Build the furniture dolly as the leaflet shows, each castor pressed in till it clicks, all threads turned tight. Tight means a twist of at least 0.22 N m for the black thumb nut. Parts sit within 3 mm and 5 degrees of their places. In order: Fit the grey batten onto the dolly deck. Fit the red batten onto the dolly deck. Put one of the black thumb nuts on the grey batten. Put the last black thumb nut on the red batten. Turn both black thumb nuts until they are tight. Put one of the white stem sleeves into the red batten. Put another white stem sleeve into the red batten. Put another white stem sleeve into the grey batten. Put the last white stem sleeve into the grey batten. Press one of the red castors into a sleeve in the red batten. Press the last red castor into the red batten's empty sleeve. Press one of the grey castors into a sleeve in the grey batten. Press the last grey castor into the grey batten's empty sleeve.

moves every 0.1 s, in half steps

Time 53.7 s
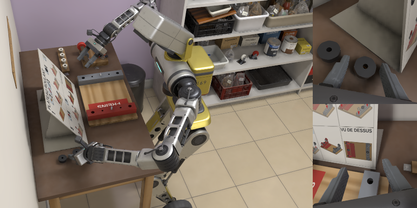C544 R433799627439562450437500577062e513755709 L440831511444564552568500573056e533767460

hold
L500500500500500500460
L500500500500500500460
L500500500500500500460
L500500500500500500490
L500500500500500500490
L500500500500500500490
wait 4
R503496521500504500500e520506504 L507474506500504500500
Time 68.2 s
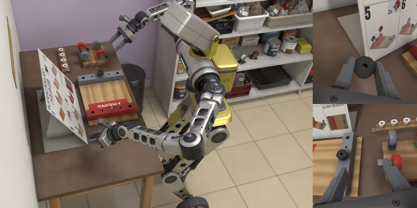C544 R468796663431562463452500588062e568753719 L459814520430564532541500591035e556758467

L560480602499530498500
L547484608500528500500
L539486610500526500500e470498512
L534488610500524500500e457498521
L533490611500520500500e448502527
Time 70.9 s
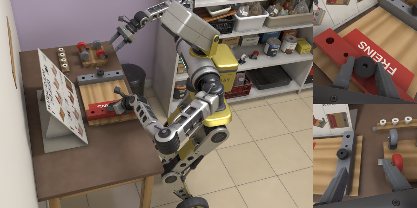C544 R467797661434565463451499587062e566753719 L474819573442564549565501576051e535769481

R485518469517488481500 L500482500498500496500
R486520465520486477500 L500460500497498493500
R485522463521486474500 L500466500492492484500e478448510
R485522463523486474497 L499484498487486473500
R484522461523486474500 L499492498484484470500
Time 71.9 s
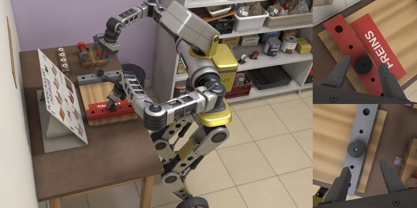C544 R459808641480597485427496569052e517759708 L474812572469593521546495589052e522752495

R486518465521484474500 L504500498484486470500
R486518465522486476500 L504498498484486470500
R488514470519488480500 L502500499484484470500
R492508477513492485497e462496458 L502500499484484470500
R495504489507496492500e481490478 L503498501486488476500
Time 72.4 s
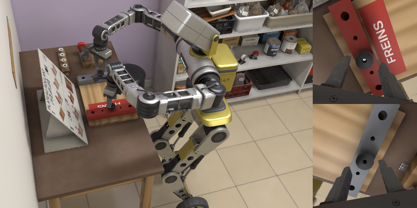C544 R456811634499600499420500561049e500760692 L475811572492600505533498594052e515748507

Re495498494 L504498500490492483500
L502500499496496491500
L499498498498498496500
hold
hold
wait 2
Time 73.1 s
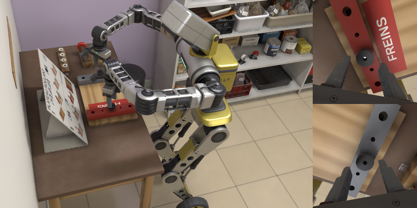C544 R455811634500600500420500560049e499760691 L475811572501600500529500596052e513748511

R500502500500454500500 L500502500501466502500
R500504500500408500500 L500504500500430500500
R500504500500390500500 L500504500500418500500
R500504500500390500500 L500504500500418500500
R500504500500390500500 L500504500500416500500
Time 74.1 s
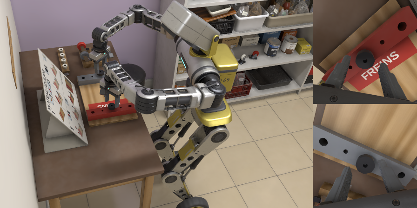C544 R455814634500600500449500414049e499760691 L475814572500600500416500555052e513747512

R499526498500460500500 L500526500500460500500
R500524500500462500500 L500526500499462498500
R500520500500462500500 L498520501500462500500
R500514500500464500500 L500512500500464500500
R500506500500478500500 L502506499500478500500
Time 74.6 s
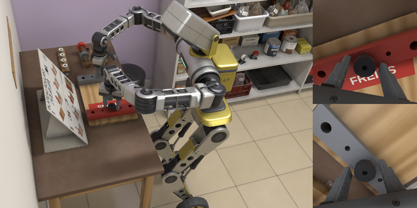C544 R455820634500600500483500401049e499762691 L475820572500600500402500522052e513749513

R500502500500492500500 L500502500500492500500
hold
R500500500500500500460 L500500500500500500460
R500498500500502500460 L500500500500500500460
R500498500500502500460 L500500500500500500460
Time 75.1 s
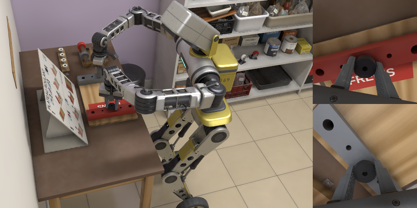C544 R455820634500600500486500401035e499762691 L475820572500600500402500518035e513749513

R500498500500500500490
R500498500500506500490 L500500500500508500500
R500498500500540500490 L500500500500544500500
R500498500500576500500 L500500500500582500500
R500500500500592500500 L500500500500602500500
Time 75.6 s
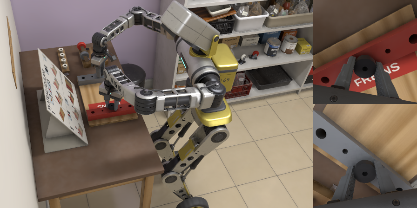C544 R455820634500600500459500409035e499763691 L475820572500600500412500547035e513750512

R500500500500594500500 L500500500500606500500
R500500500500596500500e501496502 L500500500500606500500
R500500500500596500500 L500500500500604500500
R500500500500596500500 L500500500500604500500
R501500502500596500500 L500500500500606500500
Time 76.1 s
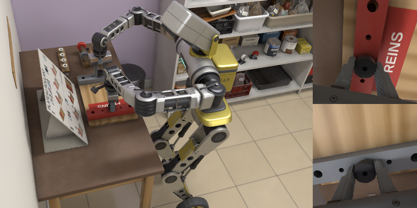C544 R455820633500600500403500474035e499763691 L475820572500600500489500599035e513752512

R501500502500596500500 L498500501500606500500
R501500502500596500500 L498500501500606500500
R501500502500596500500 L498500501500606500500
R500500500500596500500e501496502 L500500500500606500500
R500500500500596500500 L501500502500606500500
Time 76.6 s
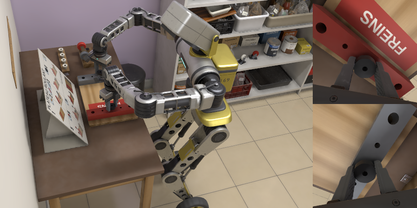C544 R455820634500600500414500551035e499763691 L475820572500600500570500571035e513753512

R503500501500596500500 L501500502500604500500
R503500501500596500500 L501502502500604500500
R502500499500596500500 L501502502500606500500
R502500499500596500500 L501502502500606500500
R502500499500596500500 L501502502500606500500e499498503
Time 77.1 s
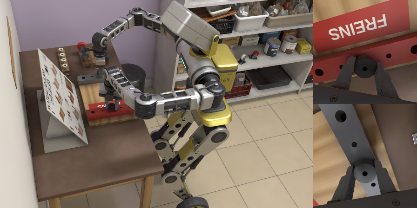C544 R455820634500600500495500600035e499764691 L475820572500600500596500472035e513754511

R502502499500596500500 L501502502500606500500
R502502499500596500500 L501502502500606500500
R502502499500596500500e500498500 L501502502500606500500
R501502497500596500500 L501502502500606500500
R501502497500596500500 L501502502500606500500
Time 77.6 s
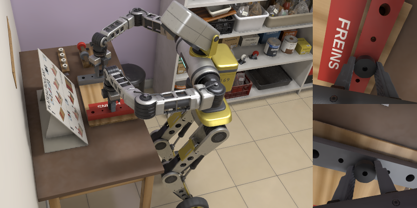C544 R455820634500600500575500566035e499765691 L475820572500600500530500405035e513754511

R501502497498596501500 L501502502500606500500
R501502497498596501500 L501502502500606500500
R501502497500588500500 L503502501500598500500
R501502497500556500500 L502502499500562500500
hold
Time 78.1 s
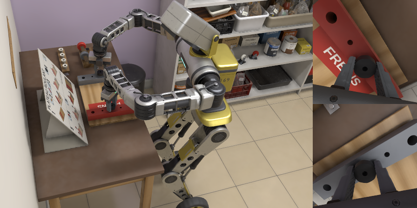C544 R455820634500600500600500496035e500766691 L475820572500600500449500414035e513755511

hold
L500502500500500500500
hold
hold
R499502498498500501510 L502502499500498500510
L502502499500498500509
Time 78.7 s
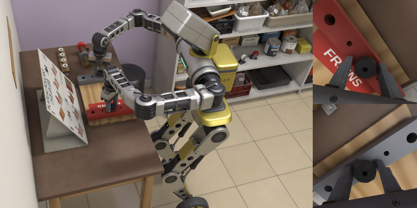C544 R455821634500600500600500494044e500766691 L475820572500600500447500415045e513755511

R499500498500498500500
L498500501500500500500
R500500500500492500500 L498500501500494500500
R500500500500456500500 L500500500500456500500
R500500500500416500500e497490499 L500500500500414500500
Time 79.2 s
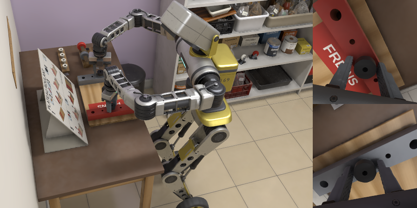C544 R455821634500600500599500517045e500766691 L475821572500600500467500405044e513756511

R500500500500396500500 L500500500500394500500
R501500502500392500500 L500500500500392500500e499492503
R501500502500390500500 L500498500500392500500
R500500500500392500500 L500500500500392500500
R500500500500392500500 L500500500500392500500
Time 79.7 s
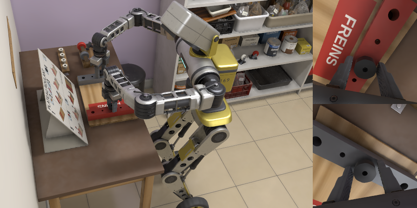C544 R455821634500600500539500592045e499765691 L475821572500600500562500422044e513754512

R500500500500392500500 L500500500500392500500
R500500500500392500500 L500500500500392500500
R500500500500392500500 L500500500500392500500
R500500500498390501500e501494502 L500500500500390500500
R500500500498390501500 L500500500500390500500
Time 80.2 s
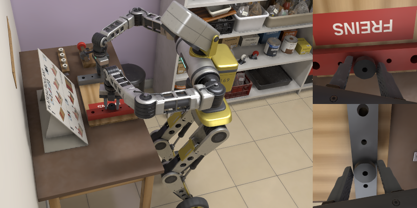C544 R455821634500600500443500582045e499764691 L475821572500600500599500511044e513754512

R500500500500392500500 L500500500500392500500
R499500498500392500500 L500500500500392500500
R499500498500392500500 L500500500500392500500
R500500500500392500500 L500500500500392500500e499492503
R500500500500392500500 L500500500500392500500
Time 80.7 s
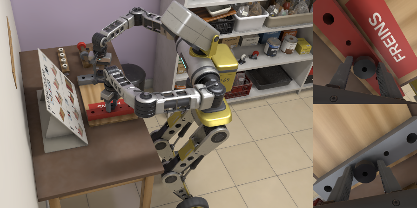C544 R455821634500600500400500496045e499764691 L475821572500600500544500590044e513753512

R500500500500392500500e502492504 L500500500500392500500
R500500500500392500500 L500500500500392500500
R500500500500392500500 L500500500500392500500
R500500500500390500500 L500500500500392500500
R500500500500390500500 L500500500500390500500
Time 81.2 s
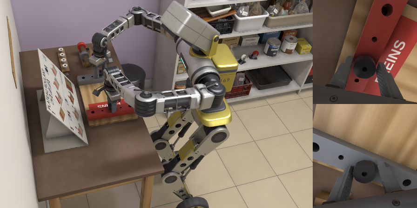C544 R455821634500600500450500413045e499763691 L475821572500600500448500585044e513752512

R500500500500392500500 L500500500500390500500e498490505
R500500500500392500500 L500500500499392498500
R500500500500392500500 L500500500500392500500
R501500502500400500500 L500500500500400500500
R500500500500436500500 L500500500500436500500
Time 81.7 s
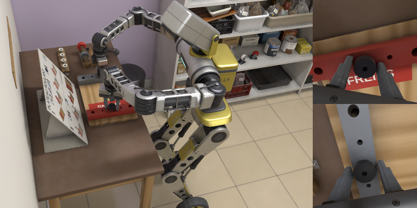C544 R455821634500600500541500409045e499762691 L475821572500600500400500507044e513750512

R500500500500476500500
L500500500500496500500
R500500500500500500460 L502500499500500500460
R500500500500500500460 L500500500500500500460
R500500500500500500461 L499500498500500500460
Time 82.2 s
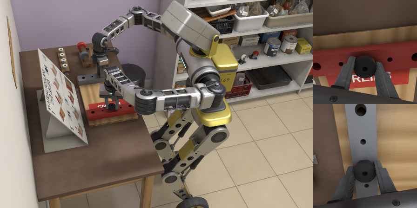C544 R455821634500600500545500411035e499763691 L475821572500600500400500503035e513750512

L500500500500500500490
R500500500500508500500 L500500500500508500490
R500500500500546500500e501496502 L500500500500546500490
R500500500500586500500 L500500500500586500500
R500500500500604500500 L500500500500604500500
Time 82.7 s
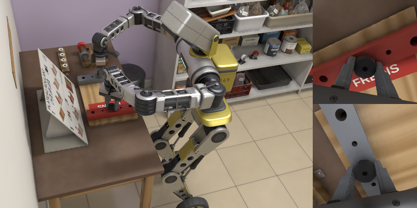C544 R455821634500600500505500400035e499762691 L475821572500600500410500544035e513751512

R500500500500608500500 L499500498500608500500
R500500500500608500500 L499500498500608500500
R500500500500608500500e500500500 L498500501500608500500
R500500500500608500500 L498500501500608500500
R500500500500610500500 L498500501500608500500
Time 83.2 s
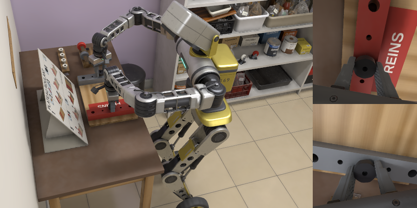C544 R455821634500600500418500442035e499763691 L475821572500600500488500599035e513752512

R499500498500610500500 L498500501500610500500
R499500498500608500500e500498500 L498500501500610500500e502498499
R499500498498608501500 L498500501500608500500
R499500498498608501500 L498500501500608500500
R499500498500608500500 L499500503500608500500
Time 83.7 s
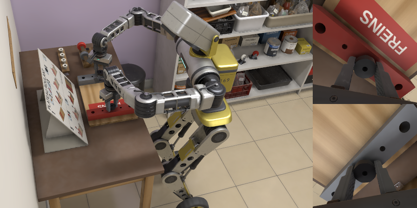C544 R455821634500600500408500538035e499763691 L475821572500600500578500563035e513753512

R499500498500608500500 L499500503500610500500
R499500498498610501500 L499500503500610500500
R499500498498610501500e501498502 L499500503500608500500
R499500498500608500500 L499500503500608500500
R499500498500608500500 L499500503500610500500
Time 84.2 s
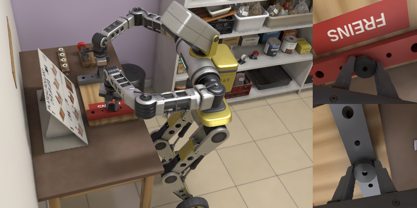C544 R455821634500600500473500596035e499764691 L475821572500600500598500478035e513754512

R499500498500608500500 L499500503500610500500
R500500500500608500500 L501500502500608500500
R500500500500610500500 L501500502500608500500
R500500500500610500500 L501500502500610500500
R500500500500608500500e500498500 L501500502500610500500e499496503
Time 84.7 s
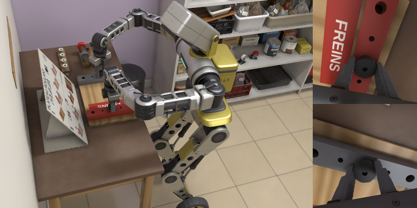C544 R455821634500600500574500567035e500765691 L475821572500600500523500403035e513755511

R500500500500608500500 L501500502500608500500
R500500500500608500500 L501500502500608500500
R500500500500602500500 L501500502500602500500
R500500500500564500500 L500500500500564500500
R500500500500524500500 L500500500500524500500
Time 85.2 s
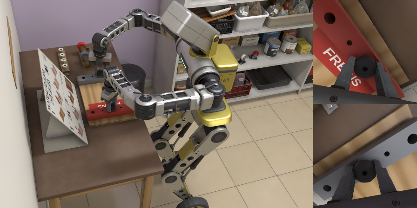C544 R455821634500600500600500496035e500766691 L475821572500600500449500414035e513755511

hold
hold
R500500500500500500510 L500500500500500500510
L500500500500500500509
hold
hold
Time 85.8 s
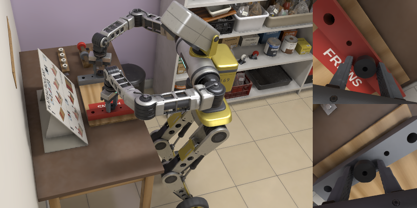C544 R455821634500600500600500494045e500766691 L475821572500600500447500415044e513755511

R500500500500492500500 L500500500500492500500
R500500500500454500500 L500500500500454500500
R500500500500416500500 L500500500500414500500
R500500500500396500500 L500500500500396500500
R500500500500392500500e501494502 L500500500500392500500
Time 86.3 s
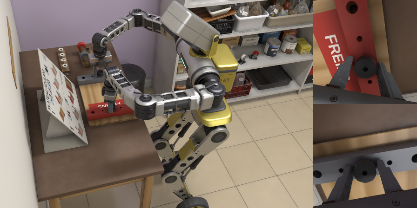C544 R455821634500600500589500545045e500766691 L475821572500600500497500400044e513755512

R500500500500392500500 L500500500500392500500
R500500500500392500500 L500500500500392500500
R500500500500392500500 L500502500500392500500
R500500500500392500500 L500500500500392500500e499492503
R500500500500390500500 L502500499500392500500
